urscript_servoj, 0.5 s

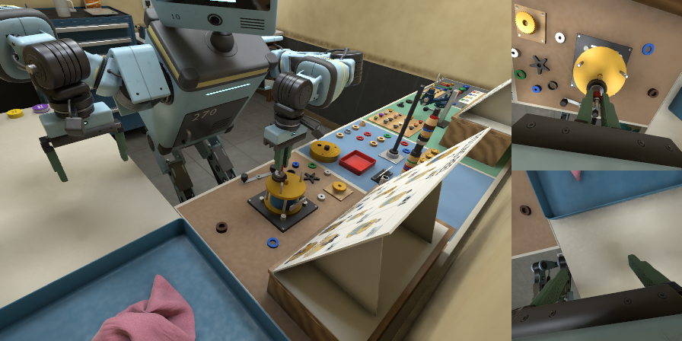R joints 68 128 -22 131 124 -82 20, 295 -439 211, 0 0 -100, 0 -100 0, 110. L joints 136 8 -90 92 -78 91 -95, 468 -36 137, 0 0 -100, 0 -100 0, 15. Torso joints 290. Base. Camera 862 -513 577, -57 55 -61, 66 75 6
servoj([1.1884, 2.2283, -0.3862, 2.2841, 2.1695, -1.4382, 0.3547]) # right
rq_move(0) # right
servoj([2.3715, 0.1374, -1.5668, 1.6127, -1.3681, 1.5911, -1.6607]) # left
rq_move(221) # left
set_torso([0.290])
set_base([0.000, 0.000, 0.0000])

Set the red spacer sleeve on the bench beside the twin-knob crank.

servoj([1.1875, 2.2283, -0.3847, 2.2844, 2.1697, -1.4383, 0.3557]) # right
servoj([2.4407, 0.1429, -1.4962, 1.5874, -1.2969, 1.6744, -1.6827]) # left
rq_move(239) # left
set_base([0.000, 0.000, 0.0001])
